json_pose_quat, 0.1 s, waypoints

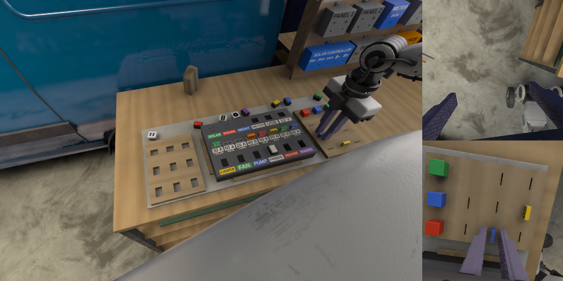R 300 -522 39, 0 0 -100, -98 21 0, 21. L 349 400 276, 0 0 -100, 20 -98 0, 128. Base. Head -28 53. Camera 135 -34 504, 53 -28 -80, -47 -88 0
{"right": {"position": [0.300, -0.522, 0.039], "rotation": [0.002, 0.630, -0.777, 0.000], "gripper": 0.021}, "left": {"position": [0.349, 0.400, 0.276], "rotation": [0.000, 0.995, 0.102, -0.002], "gripper": 0.128}, "base": [0.000, 0.000, 0.000], "head": [-0.487, 0.934]}

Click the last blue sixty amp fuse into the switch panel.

{"right": {"rotation": [0.002, 0.630, -0.777, 0.001], "gripper": 0.000}, "left": {"rotation": [0.001, 0.996, 0.094, -0.003]}, "head": [-0.488, 0.933]}
